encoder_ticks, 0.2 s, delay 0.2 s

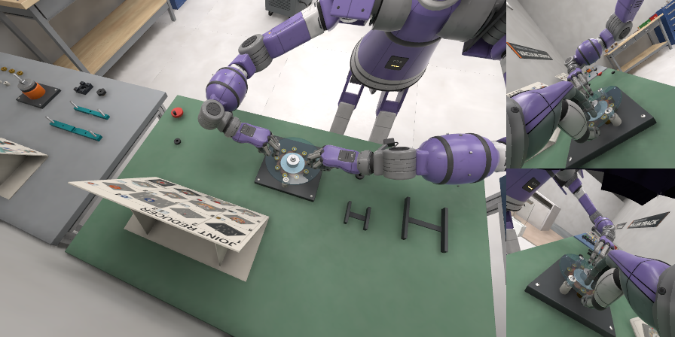R joints 61 59 -28 73 124 -92 -89, 458 -307 61, 0 42 -91, 0 91 42, 20, tips 15 27 125, 23 61 124, 6 61 124, -10 41 61. L joints 101 23 -94 92 115 -26 -46, 458 -150 62, 0 -42 -91, 0 91 -42, 19, tips 15 -26 124, 23 -59 124, 6 -61 124, -10 -41 62. Torso joints 419. Base. Camera 840 -165 696, -42 -24 -88, -36 93 -8
2737,2715,1733,2879,3460,1006,1033,20,15,27,125,23,61,124,6,61,124,-10,41,61,3201,2304,979,3096,3358,1753,1521,19,15,-26,124,23,-59,124,6,-61,124,-10,-41,62,419,0,0,2048

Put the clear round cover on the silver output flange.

2739,2713,1732,2881,3461,1005,1035,4,16,36,123,23,61,124,6,61,124,-10,41,61,3195,2301,981,3093,3358,1755,1517,4,16,-36,122,23,-59,125,6,-62,124,-10,-41,62,419,0,0,2048
